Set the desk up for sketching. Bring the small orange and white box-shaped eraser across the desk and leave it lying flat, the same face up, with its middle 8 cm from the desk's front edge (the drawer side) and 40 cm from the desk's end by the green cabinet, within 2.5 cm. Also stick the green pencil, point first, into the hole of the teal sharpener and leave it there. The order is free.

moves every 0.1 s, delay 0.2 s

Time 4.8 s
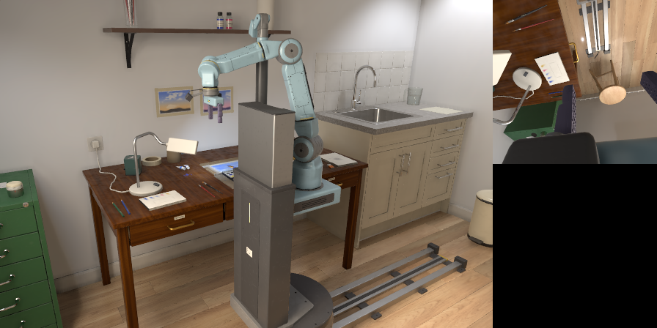C519 R465578634499600500552501414072e544511647

hold
R502492501500498503500
R504480502500496507500
R508466503500493511500
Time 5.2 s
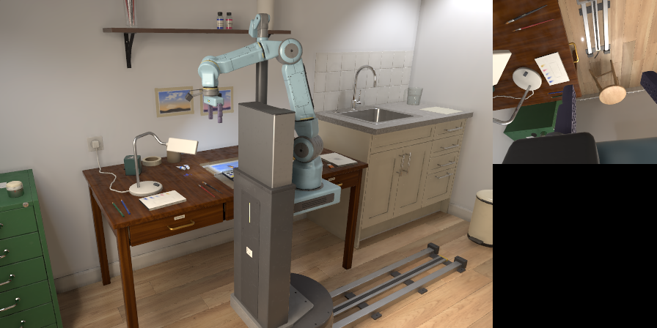C519 R465577634498600500553501415072e545511646

R511457503501490515500
R517453502504488517500
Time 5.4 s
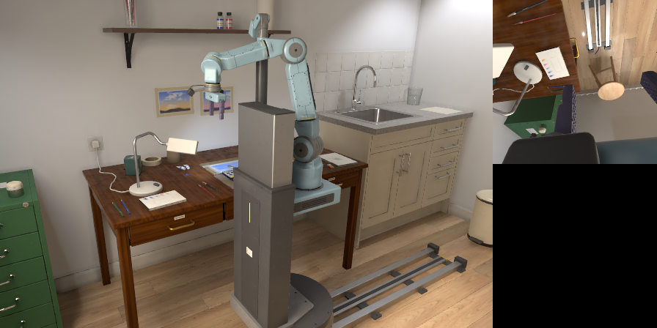C519 R467570634489599500557506418072e552509642

R523449499508486518500
R530449497511485517500e557505460
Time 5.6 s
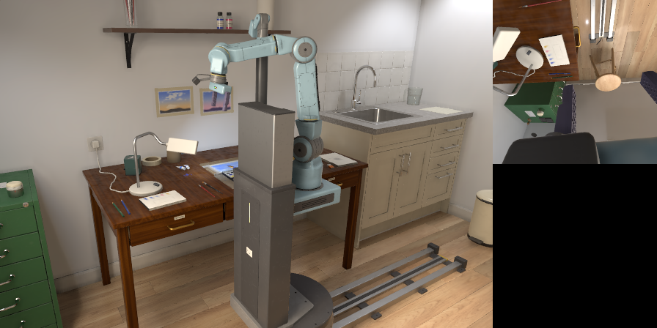C519 R470560635477597501562515423072e563508635

R537453495515486516500e559510464
R543462495517487513500
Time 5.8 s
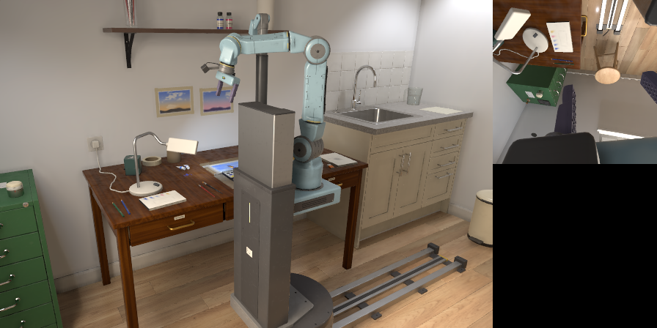C519 R474551634467594504566527430072e569509630

R549469494520488510500
R555479497521491506500
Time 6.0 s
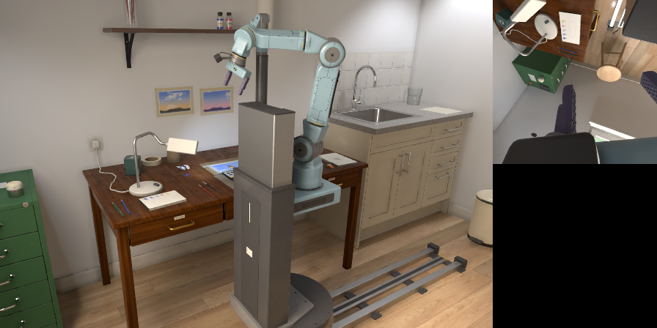C519 R483541633455589511569542441072e582511622

R559489501521494502500e556528478
R560500509520498498500e551529483
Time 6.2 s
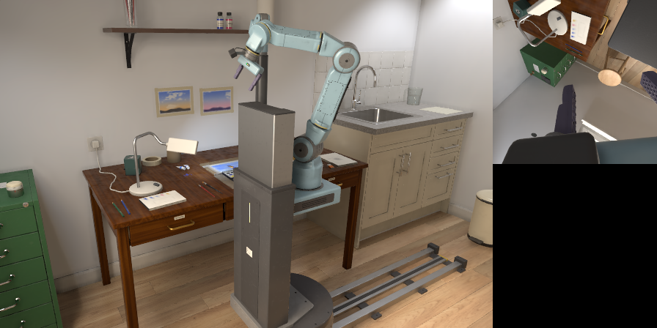C519 R498534632447582522571557458072e601518612

R558508517517502495500e543528484
R556514523514506492500e534526484
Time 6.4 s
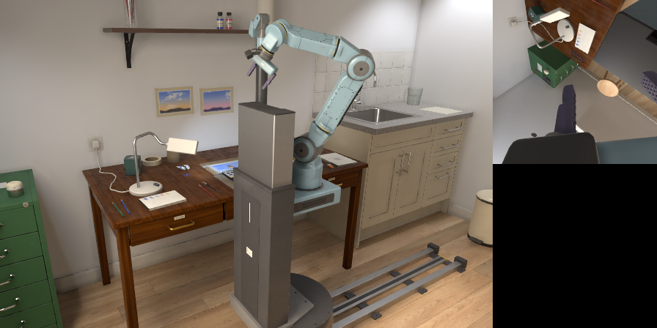C519 R511534634447578533572562469072e613524608

R554519528511509489500e526524486
R552521533508511487500e519520486
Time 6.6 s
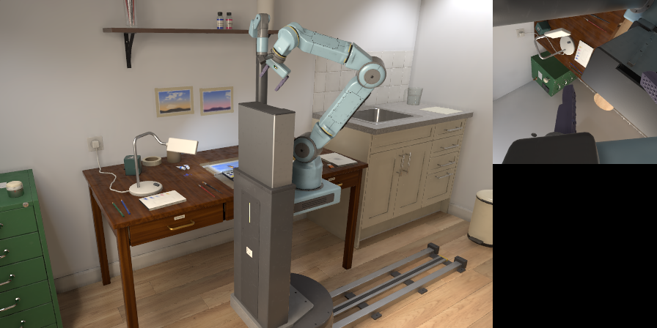C519 R523537638452576543574562473072e621530604

R550522536506513486500e512516486
R547523539504515485500e504510486
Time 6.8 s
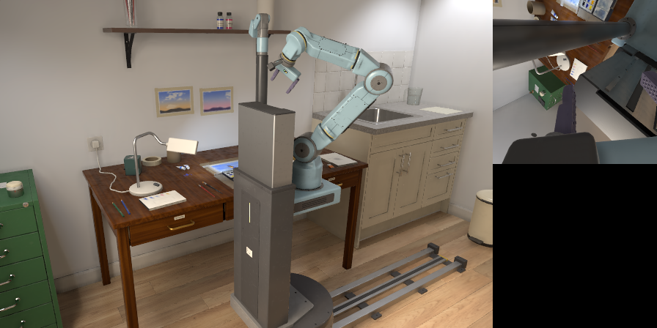C519 R535541645462577551577557471072e626535602

R545523541503517485500e497505486
R545522542502518483500e489499487
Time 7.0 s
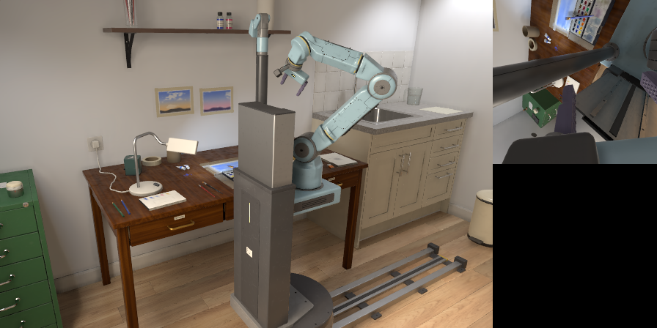C519 R545546653475579557579550465072e628538599

R544521542501518481500e481492489
R544520544500518479500e474485492
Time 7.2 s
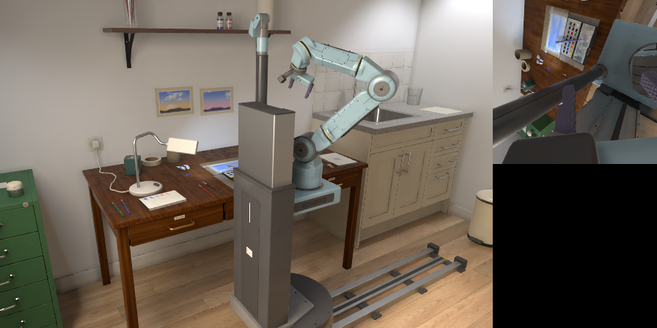C519 R555551662492580560580541456072e626539596

R542518544499518479495e468479498
R539516543498516478500e462473506
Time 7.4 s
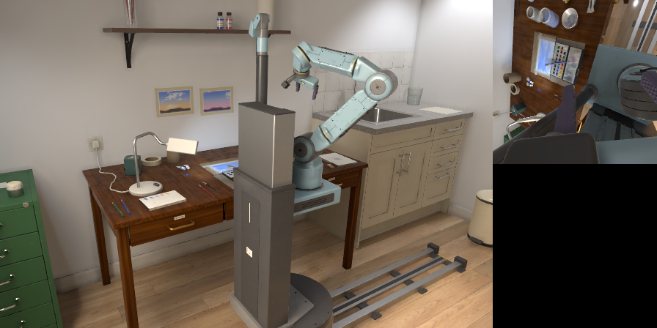C519 R565556672511580559579529446072e621536594

R538515543496515477490e458468515
R537515542493513476500e455466525
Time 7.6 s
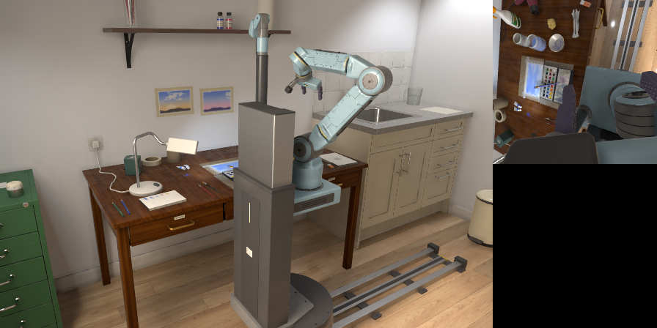C519 R573559681530578555575516436067e614531595

R537516543490510476495e453465536
R535519543486507478500e453467545
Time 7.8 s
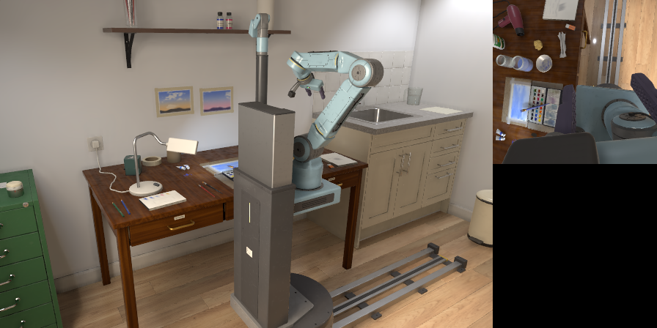C519 R581562690548574548570500429062e605524600

R535524542483505481496e454471554
R535529540480502485500
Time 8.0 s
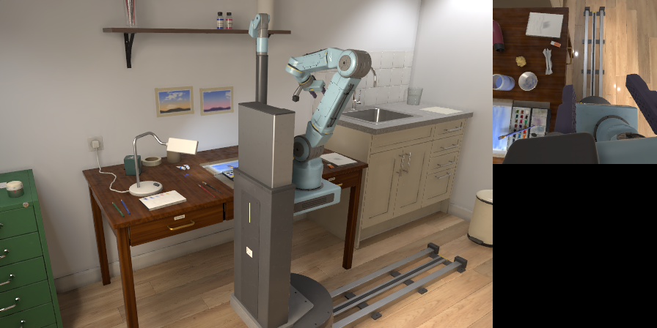C519 R589566699562569537565482426057e595517609

R534533537479500490496
R532537533478498495500
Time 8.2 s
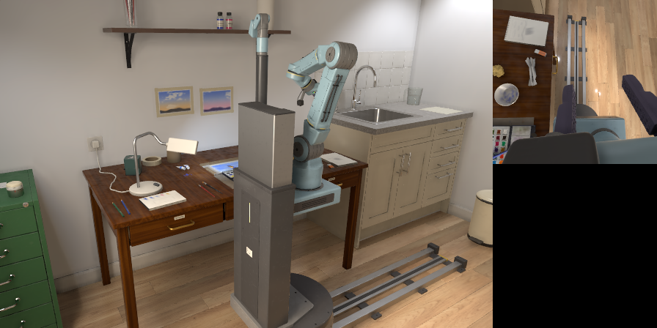C519 R595571706569567529561468428052e590514615

R530541529478497499500
R529544525480495502496
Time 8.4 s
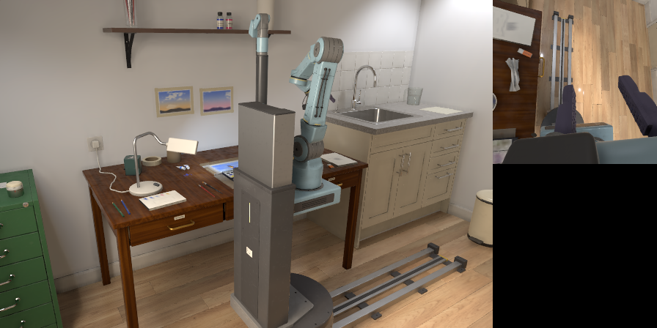C519 R603579713572567518560453435048e581510628

R528549523480494506500
R526552521481493509497
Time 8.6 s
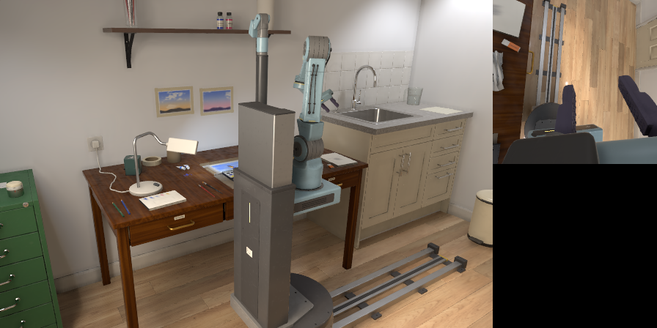C519 R611590720571570507563442448044e568509649

R523554519483492512500
R519557518485491515500
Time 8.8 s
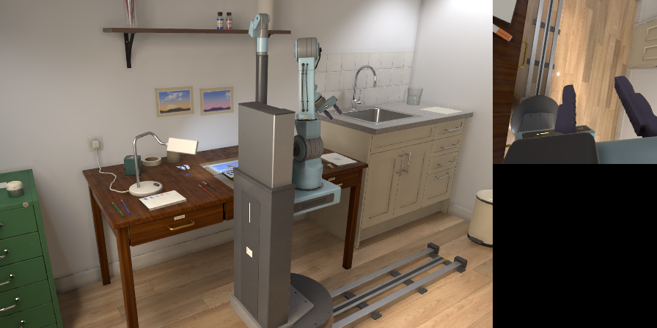C519 R616601725566575500569440460041e562512665

R516559518488490517500e512525560
R511558518491489518500e517526553
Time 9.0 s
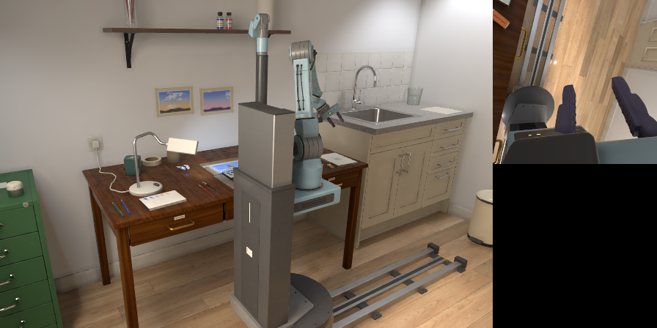C519 R621613729557582495578444472041e563516679

R507560519493487520500e525529549
R503560522497486522500e535529542
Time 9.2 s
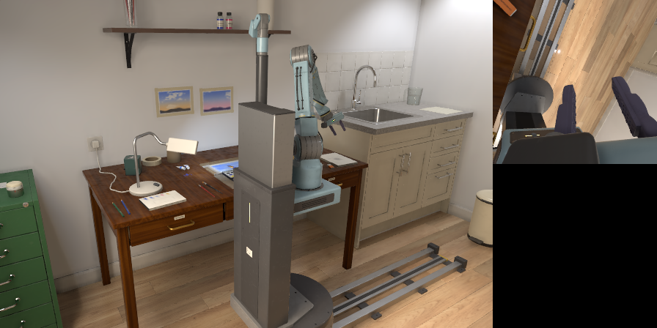C519 R623625732547588493586453482041e566522690

R497556524501485522500e543527532
R493549525505485521500e549524522
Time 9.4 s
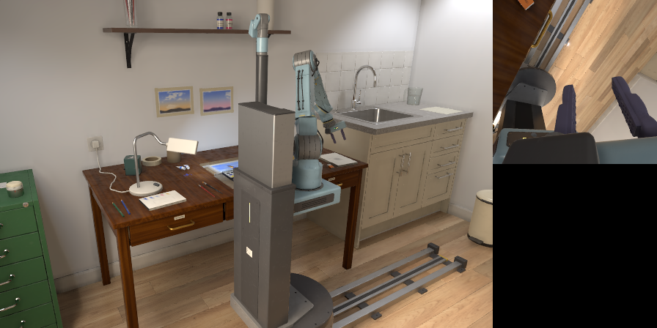C519 R624638737533594494594467492041e573528699

R490543527507486519500e554522512
R489533526509488516500e552519504
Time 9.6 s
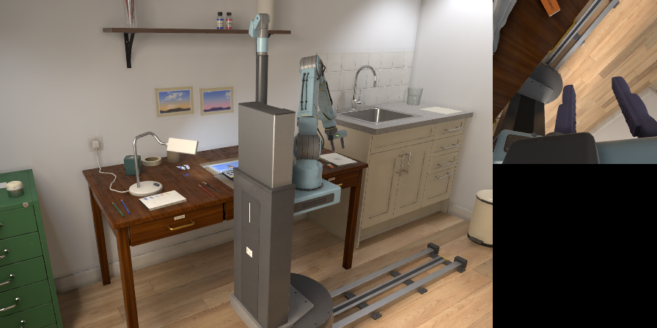C519 R623648743518598500598482503041e583533704

R488525524509490514500
R490516518507493510500
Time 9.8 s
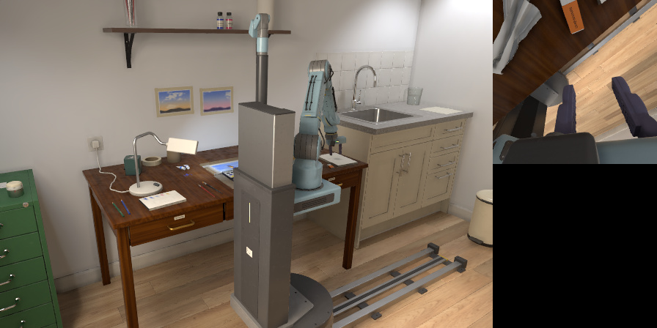C519 R621655748507600507599492511041e594537705

R494508509504496505500
R497503502
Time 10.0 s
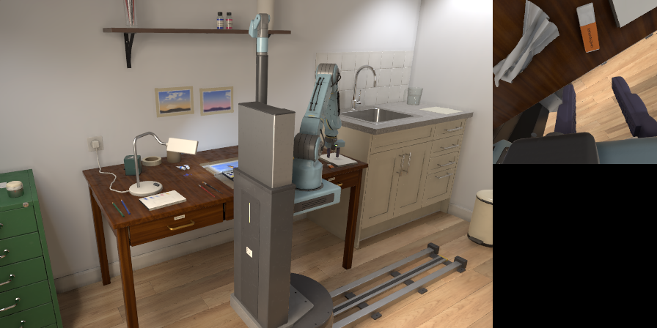C519 R619658752499599512599499517041e601540705

hold
hold
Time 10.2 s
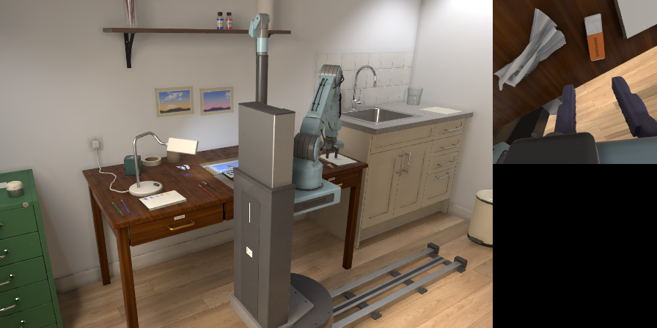C519 R619659753498599513598500518041e602541705

hold
R502506507500500500497
R505512514
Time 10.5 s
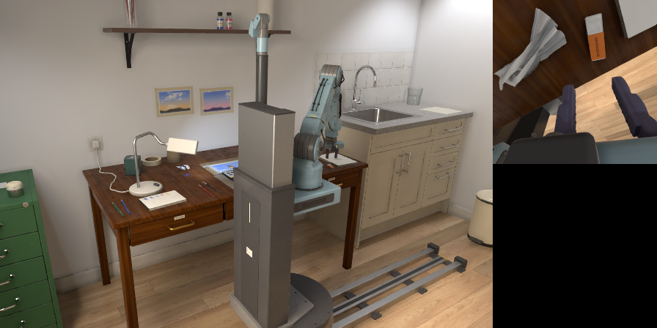C519 R619659753497599514598500518041e603541705

R507518520
R507521521
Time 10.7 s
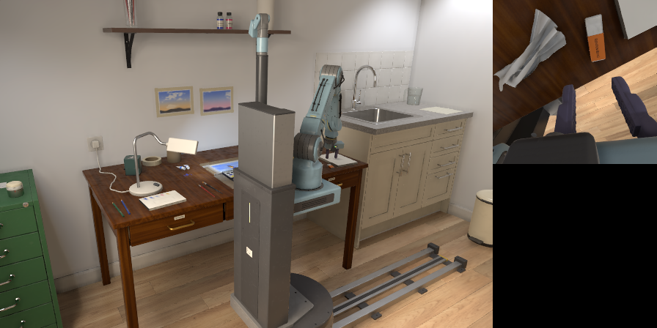C519 R619660754497599514598500518039e603542706

R506525517
R504526511
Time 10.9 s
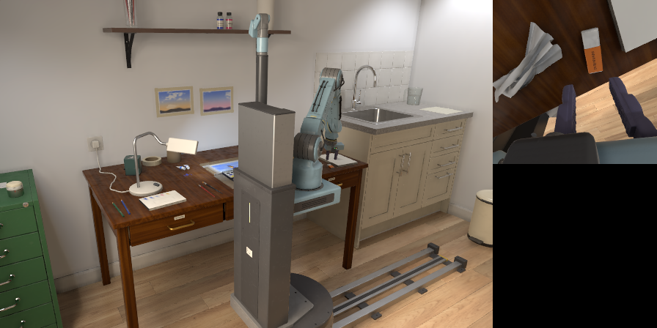C519 R621663758497599514598500518038e604546709

R502523505
R500517502500500500490
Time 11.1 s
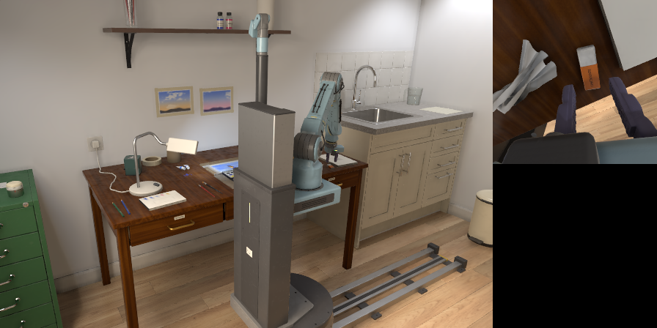C519 R622670763497599513598500518038e606554714

R503509501
R505503501500500500476
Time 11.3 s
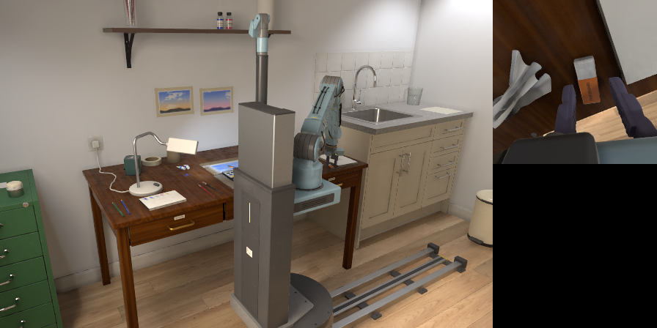C519 R622675763497599513598500518038e607557716

R504500500
hold
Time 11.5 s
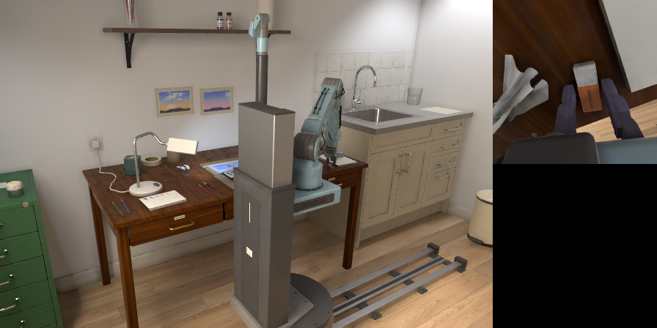C519 R623676764497599513598500518026e608558716

R500500500
R500498500
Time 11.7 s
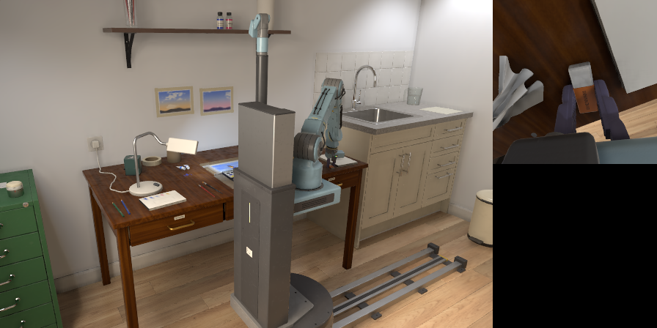C519 R624676764497599513598500518021e608558716

R500489500
R499477499500501500500
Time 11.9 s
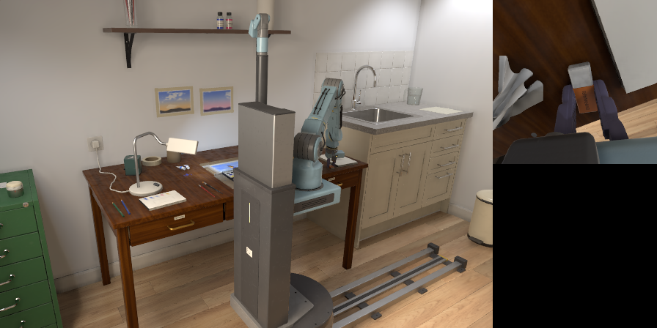C519 R624676764497599513598500518021e608557716

R493469494500505500500
R486466489500510500500
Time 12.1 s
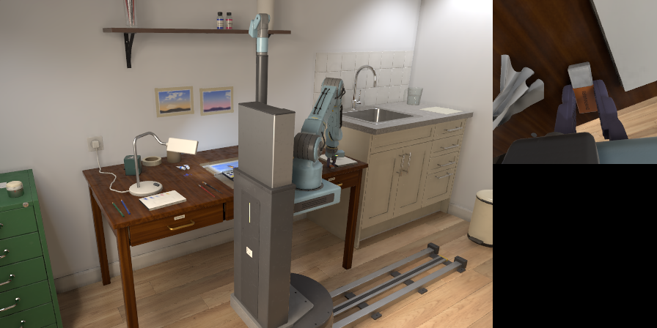C519 R624674764497599513598500518021e608556715

R476471483500516499500
R468478477500522499500
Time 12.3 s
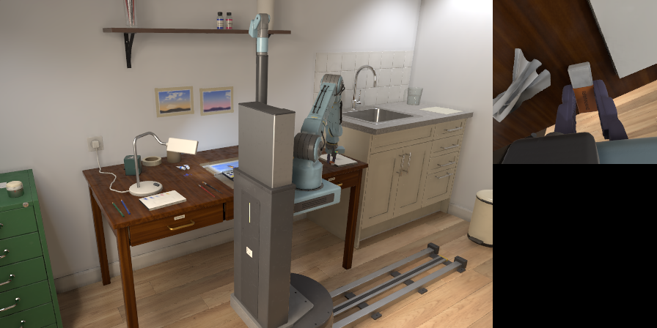C519 R622666762498599514599500513021e603547711

R465486474499524500500
R465490473499525500500
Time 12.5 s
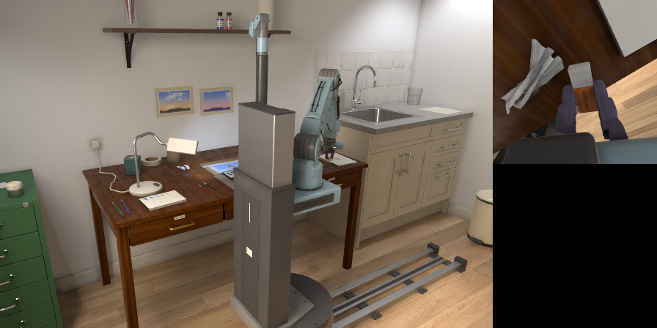C519 R616660758500599514600500499021e595541709

R467493474500525500500
R466494474500526500500
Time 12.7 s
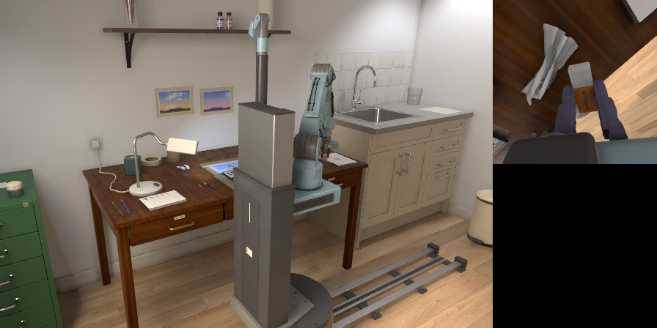C519 R610658753502599514599500485021e591538708

R466495474499525500500
R466496474499525499500
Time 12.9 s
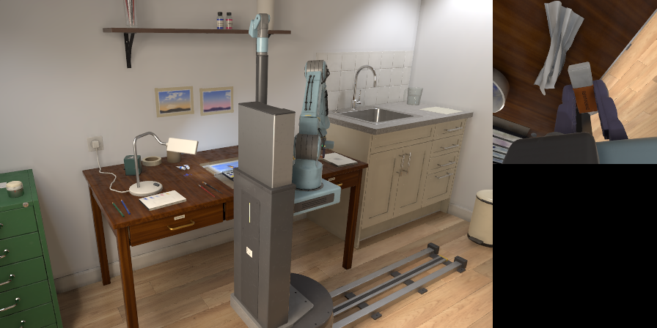C519 R601656746505599513592500462021e579533705

R466497473499525499500
R466498474500525500500
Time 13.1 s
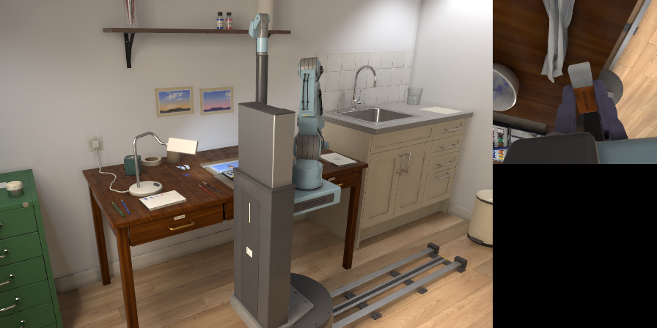C519 R593655741507599512584500445021e570531703

R466499474500524500500
R466499474500524500500
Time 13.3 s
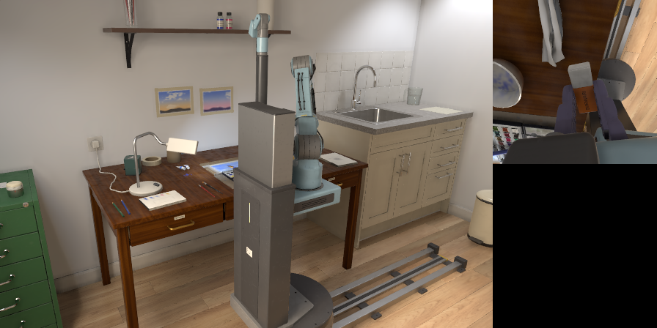C519 R586654735510599510572500430021e561529701

R470499477500521500500
R477500481499517500500
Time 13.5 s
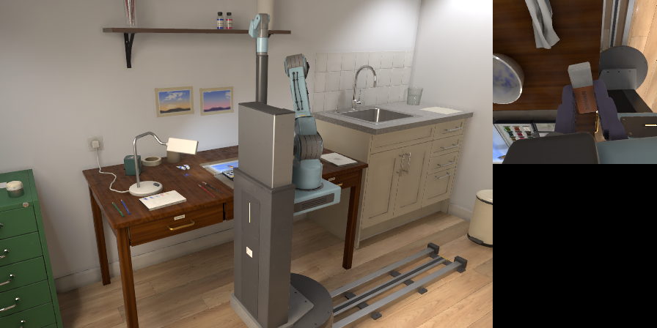C519 R578654729511599508558500418021e553528698

R486500489499510500500
R495500496
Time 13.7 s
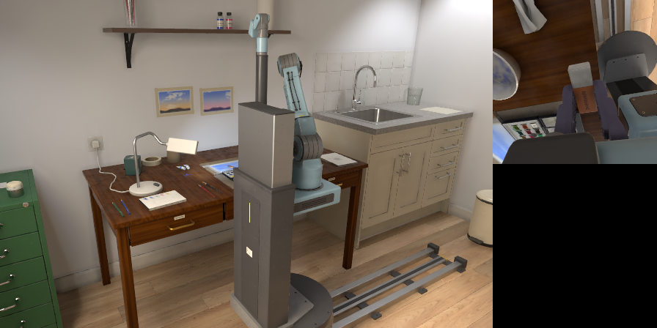C519 R572654725512599507545501410021e547528696

R500500500500500500500
R500500500
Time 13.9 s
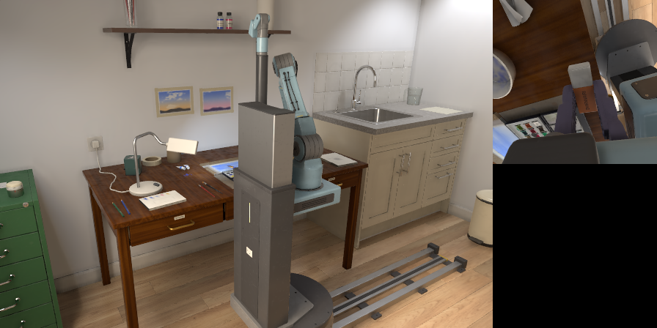C519 R570654723513599505539500408021e545528695

hold
hold
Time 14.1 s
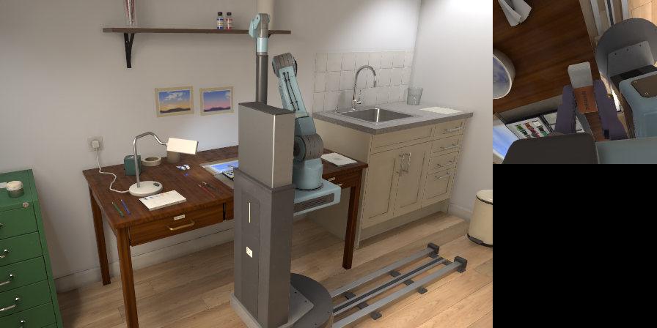C519 R570654723513599506540500408021e545528695

B500500504
B499500510
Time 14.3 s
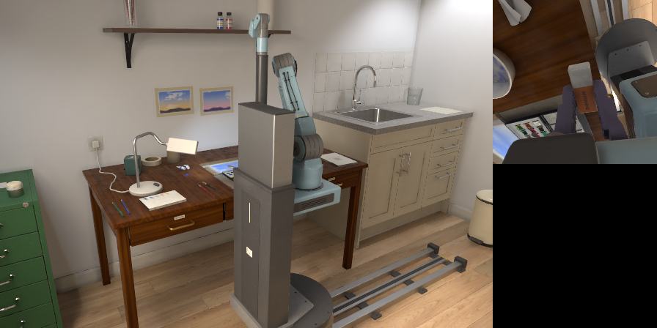C519 R570654723513599506540500408021e545528695

B499500517
B498500524
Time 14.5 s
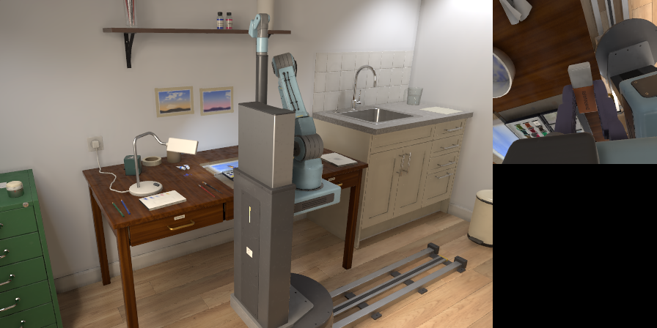C519 R569654723513599506541500409021e544528695

B498500532
B497500538
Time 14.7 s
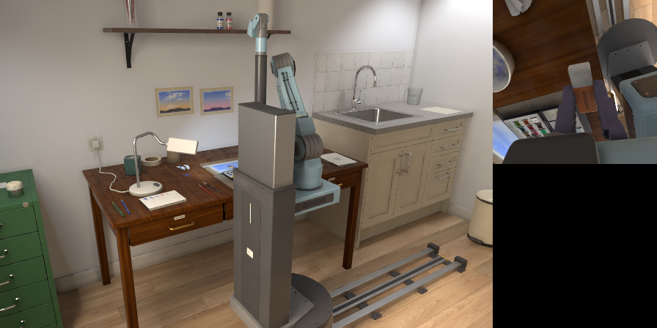C519 R566654723512599506543500410021e543528695

B497500544
B496501550
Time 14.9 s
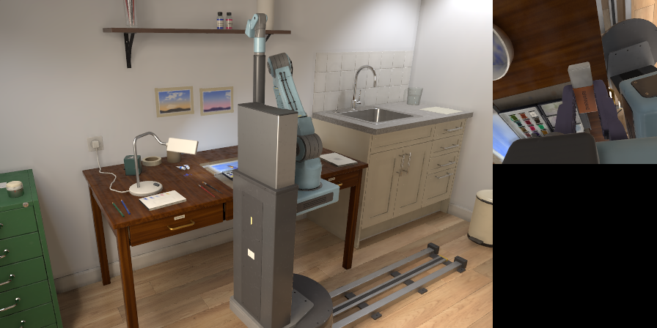C519 R559654723512599507549500413021e537528693

B496501556
B495500561
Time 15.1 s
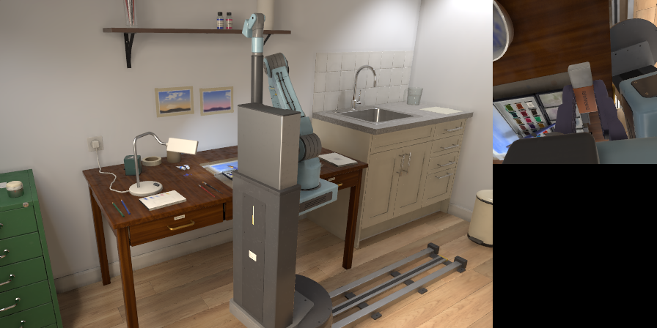C519 R552654723511599508555500417021e532528691

B495501565
B495502569
